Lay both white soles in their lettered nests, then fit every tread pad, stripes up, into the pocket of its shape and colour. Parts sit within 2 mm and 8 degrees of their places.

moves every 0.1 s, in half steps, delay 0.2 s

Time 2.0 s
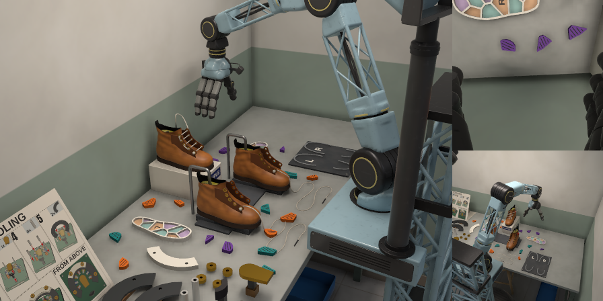C528 R490686690500600500446500416152t500408676i530590678m500590678r470590678e573579619

hold
Ri500503499r500503499
Ri500513494r500513494
Ri500520490r500520490
Ri500528483r500528483
Ri500522485r500522485
Ri500512491r500512491
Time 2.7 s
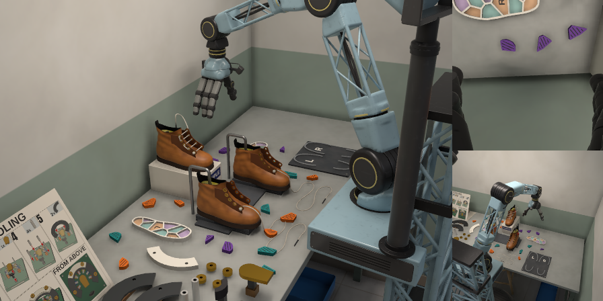C528 R490686690500600500446500416152t500408676i530610669m500590678r470610669e573579619

Ri500506494r500506494
hold
hold
R499494494t500504500m500497500
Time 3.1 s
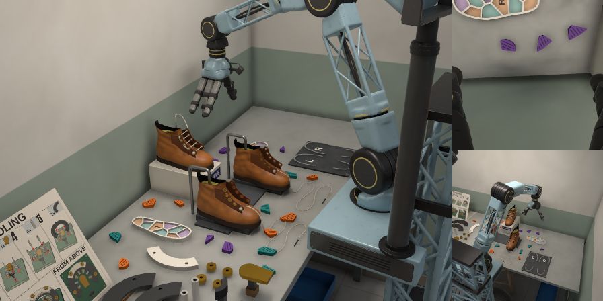C528 R490686690500600500446500416152t500407676i530621661m500590678r470621661e573579619

R500484484t500507500m500493500
R496466456t500510500m500490500
R492450420t500510499m500490499
R481436383t500510499m500490499
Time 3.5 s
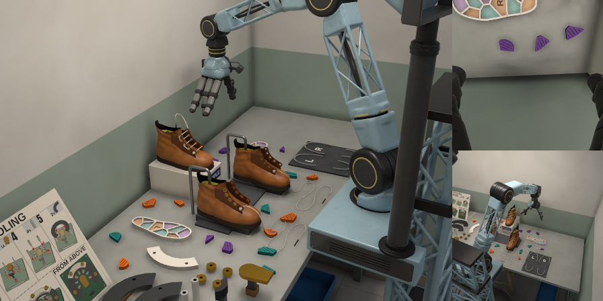C528 R490683686500600499446500416145t500414676i530619662m500583679r470619662e575577616

R471428361500498500500t500508500m500490500
R459426351t500507500m500490500
R451428349t500506500m500489500
R442434349497496499500t500507500m500488500
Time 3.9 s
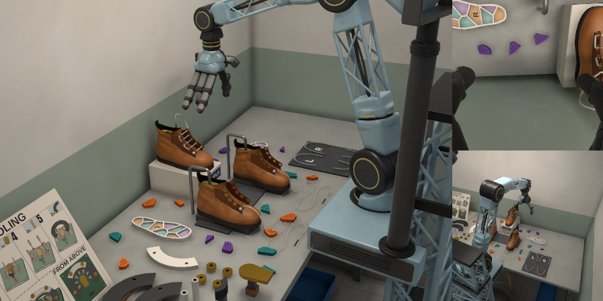C528 R484669659500600500446500416122t500425676i530619662m500570678r470619662e580571600

R437444352t500507500m500489500
R432468357497496499500t500508500m500495500
R431492360t500508500m500497500
R433520366500496500500t500509500
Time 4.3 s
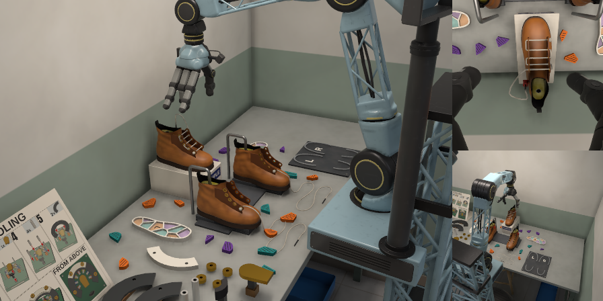C528 R471657628500600500448500414102t500432676i530619662m500558678r470619662e580569591

R436544368498496501500t500499500m500496500
R439564374498496501500t500503500i500503497m500488500r500503497
R445580380498496501500t500500499i500506495m500499500r500506495
R455592386498496501500t500505499m500503500
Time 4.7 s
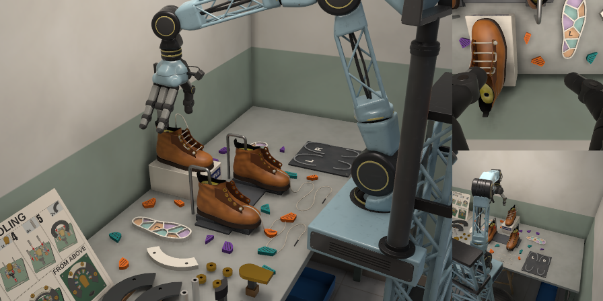C528 R458665600501600500450501413094t500436676i530619662m500554678r470619662e570572590

R465600391499496503500i500505496r500505496
R478604398499496503500t500503500i500503497m500503500r500503497
R492608406
R508604416
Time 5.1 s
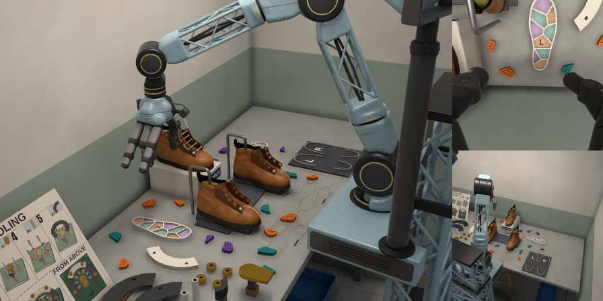C528 R450686577501600501453501412092t500440675i530624658m500556678r470624658e558576588

R525598425499498503500
R540588437
R548576451498498501500
R543558467
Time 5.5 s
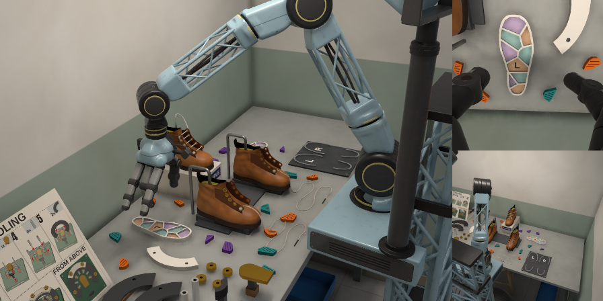C528 R455706560500600501453501412091t500441676i530625657m500556678r470625657e551579585

R530538484
R515520494
R506508499
hold
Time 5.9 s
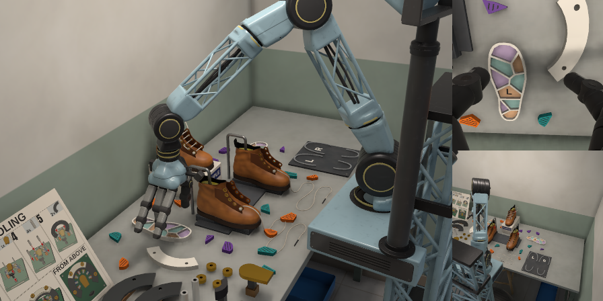C528 R461716555500600500454500411091t500441676i530625657m500556678r470625657e551579584

hold
R498498501
R494498506m500499500
R486500517t500504500i500498502m500493500r500498502
R468504538498500501500t500501500i500500501m500499500r500500501
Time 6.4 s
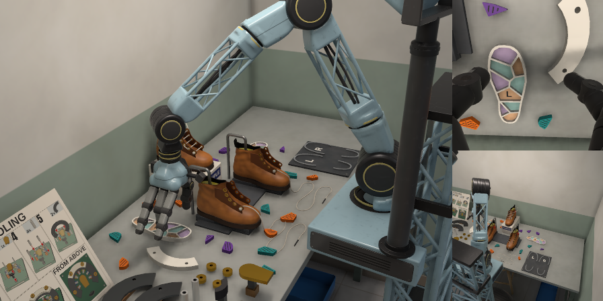C528 R461716555500600500454500411091t500441676i530625657m500556678r470625657e551579584

R451514557t500502500m500496500
R442540569496498500500m500502500
R445562565
R460568547498500501500i500501499r500501499
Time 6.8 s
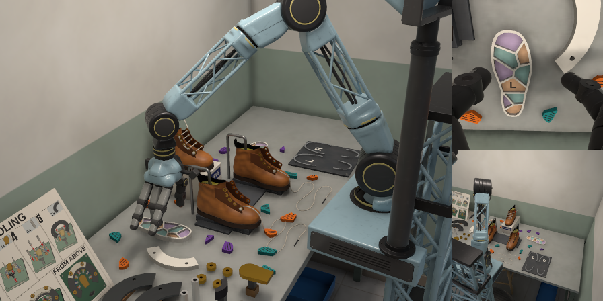C528 R453718564500600499454499411086t500443676i530624658m500552678r470624658e544584590

R477556524
R493530508i500502498r500502498
R497510504
hold
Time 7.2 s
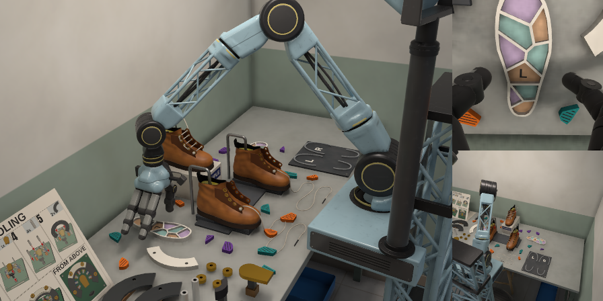C528 R446731573500600497454498411087t500443676i530623659m500554678r470623659e535590594

hold
R502506499t500502500i500502498m500498500r500502498
R503514498t500505500m500495500
R502524499t500505500
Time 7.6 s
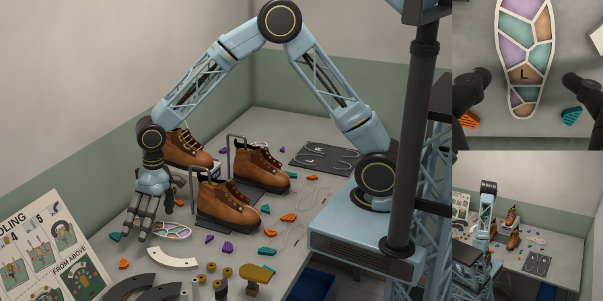C528 R446731573500600498454498411087t500443676i530623659m500554678r470623659e535590594

R502530499t500505500m500495500
R502526499t500505500m500495500
R503518501t500505500m500495500
R501508502t500505500m500495500
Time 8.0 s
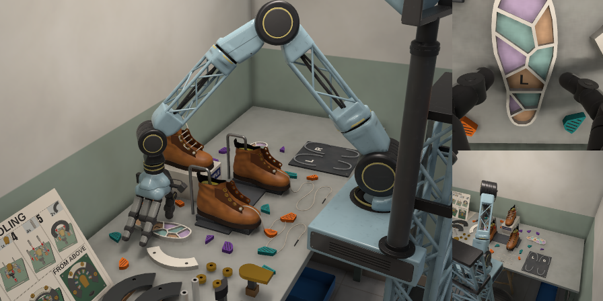C528 R446736572500600498455498411077t500448676i530622660m500549678r470622660e532592594

Rt500505500m500495500
Rt500505500m500495500
Rt500505500m500495500
Rt500501500m500499500
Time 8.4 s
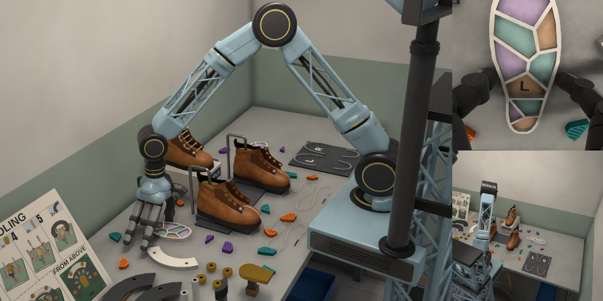C528 R447738573500600498454498411067t500453676i530622660m500543678r470622660e532593594

Rt500505500i500502498m500492499r500502498
R500500500498500501500t500511498i500498502m500483496r500498502
Rt500515497i500494505m500476494r500494505
Rt500515497i500492507m500478495r500492507
Rt500516497i500492506m500477495r500492506
Ri500493505r500493505
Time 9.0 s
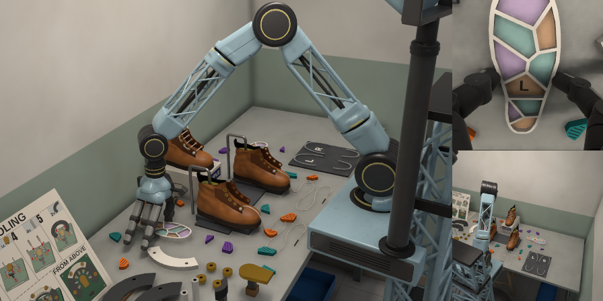C528 R447738573499600497454497411061t500455676i530618663m500540678r470618663e532593595

Ri500494504r500494504
Ri500494504r500494504
R500490500
R500478500i500496502r500496502
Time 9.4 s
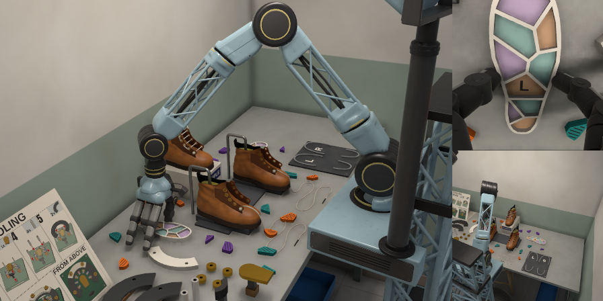C528 R447738573499600497455497411061t500456676i530609669m500540678r470609669e532593595

R500458500
R500442500
R500424500i500496502r500496502
R503412501
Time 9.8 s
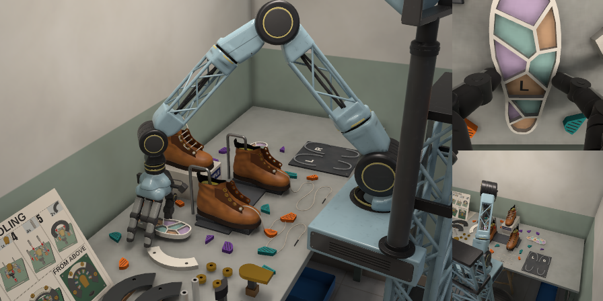C528 R446732573499600497454497411061t500456676i530604672m500540678r470604672e536589594

R509402500500502500500i500495502r500495502
R518396499500506500500
R535394501499514498500i500496502r500496502
R552394512501524497500i500496502r500496502
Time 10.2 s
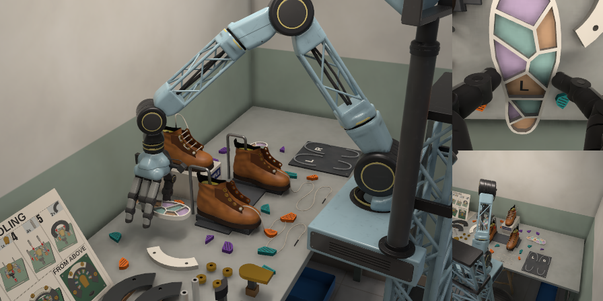C528 R447713573499600497454497411061t500456676i530599674m500540678r470599674e548582592

R565398523502536499500
R573402533500544500500
R582414546499552498500
R590424555499560498500
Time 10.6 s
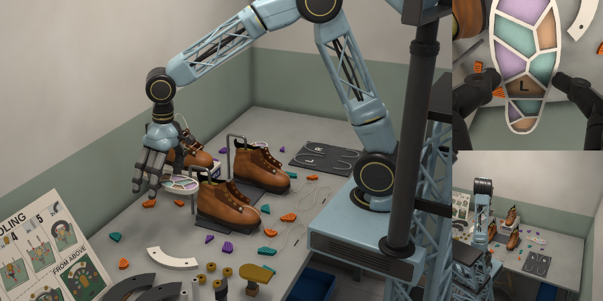C528 R459691575498600498437497423061t500456676i530595676m500540678r470595676e568572586

R597442563499566498500
R601458570499572498500
R604480580501578497500
R608494584501582497500
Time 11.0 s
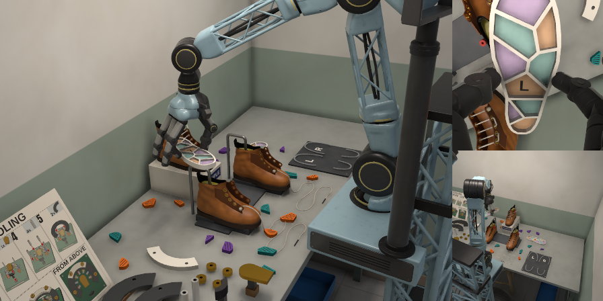C528 R478676587497600498410496457061t500456676i530595676m500540678r470595676e590566577

R611500589499584498500
R613500593499586498500
R612500596501588497500
R613504597501588497500
